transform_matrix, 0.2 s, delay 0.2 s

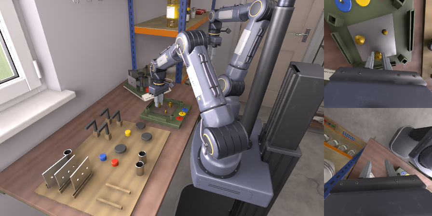R 191 -484 1113, 0 0 -100, -58 82 0, 40. L 410 -163 915, 0 0 -100, 41 91 0, 22. Base. Camera 112 713 1482, 26 -80 -54, -95 -31 2
right matrix: -0.817 -0.577 0.000 0.191 -0.577 0.817 0.003 -0.484 -0.002 0.003 -1.000 1.113; gripper: 0.040
left matrix: -0.910 0.414 -0.001 0.410 0.414 0.910 0.000 -0.163 0.001 0.000 -1.000 0.915; gripper: 0.022
base: 0.000 0.000 0.000

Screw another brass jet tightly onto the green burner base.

right matrix: -0.817 -0.577 -0.001 0.191 -0.577 0.817 0.003 -0.484 -0.001 0.003 -1.000 1.113
left matrix: -0.230 0.973 -0.002 0.411 0.973 0.230 0.002 -0.163 0.002 -0.001 -1.000 0.914; gripper: 0.016
